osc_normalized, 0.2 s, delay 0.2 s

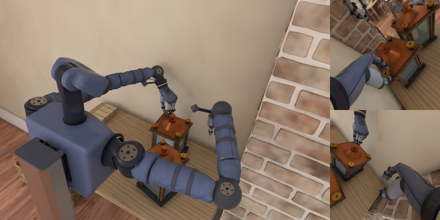R 475 -366 1204, 5 2 -100, 94 34 6, 37, tips 15 21 125, 23 72 125, 6 73 125, -10 40 66, -21 39 59. L 614 -69 1074, -2 -5 -100, 31 95 -5, 18, tips 17 -30 124, 24 -62 125, 7 -64 125, -10 -43 56, -22 -41 51. Base. Camera -450 -606 1994, 71 36 -61, 51 -86 7

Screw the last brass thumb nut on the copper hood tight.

[0.000, 0.000, 0.000, 0.000, 0.000, 0.000, 0.24, 0.000, 0.000, 0.000, 0.000, 0.000, 0.000, 0.000, 0.000, 0.000, 0.000, 0.000, 0.000, 0.000, 0.000, 0.000, 0.006, 0.004, -0.002, -0.004, -0.005, 0.035, 0.94, 0.014, 0.043, 0.018, 0.006, -0.013, 0.004, 0.002, -0.025, 0.013, 0.000, 0.000, 0.000, 0.000, 0.000, 0.000, 0.000, 0.000, 0.000]
